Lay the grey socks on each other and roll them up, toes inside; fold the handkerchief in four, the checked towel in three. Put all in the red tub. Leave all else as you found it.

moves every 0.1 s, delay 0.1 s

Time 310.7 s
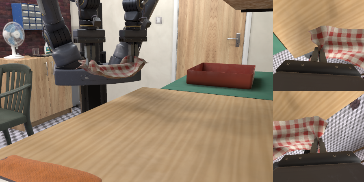C513 R455531491500600500417500445006e398438532 L496531518500600500417500445005e527435580

R501499502 L501499501
L501499501500499500500
R500499502
hold
hold
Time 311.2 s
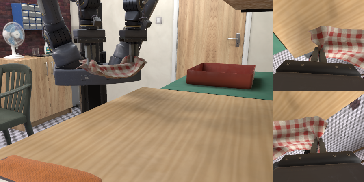C513 R456531491500600500417500445006e398438532 L496531518500600500417500444005e527435580

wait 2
B499502502
B497510511
B493521524
B488533537
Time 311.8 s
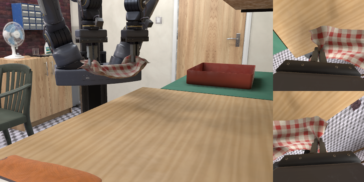C513 R459531492501600500418501443006e400438533 L499531520501600500418501443005e529435582

R503499503500499501500 B484543548
B481551557
B478556565
B475560570
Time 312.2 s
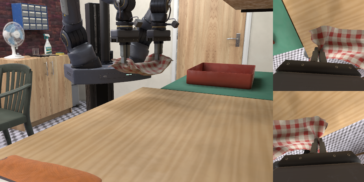C513 R493531510500600500428500431006e425438539 L529531543500600500427500431005e546435606

B474562572
B475562571
B476560570
R500499501 B479554562
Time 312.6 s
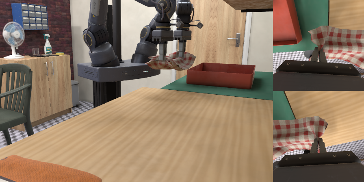C513 R534531542500600500443500418006e461438556 L562531582500600500443500418005e566435646

B482546553
B486538544
B490527532
B495516518
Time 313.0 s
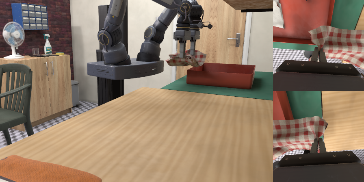C513 R558531569500600500456500410006e486438574 L580531613500600500456500410005e575435679

hold
hold
hold
hold
